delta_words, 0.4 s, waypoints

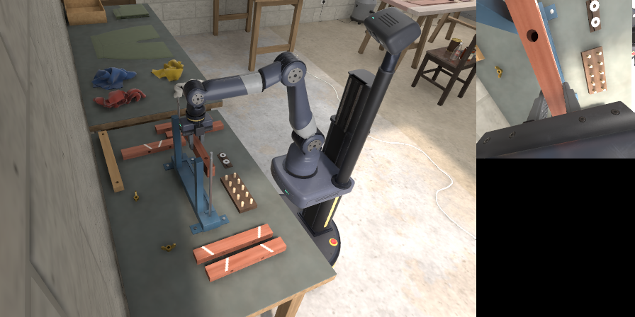R -103 779 937, 0 100 1, 91 0 42, 28. Base. Camera 1789, 5 67 75, 100 -7 0

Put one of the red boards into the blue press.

R left 4 down 121 near 2 tipaway 0 close 27 B500500500
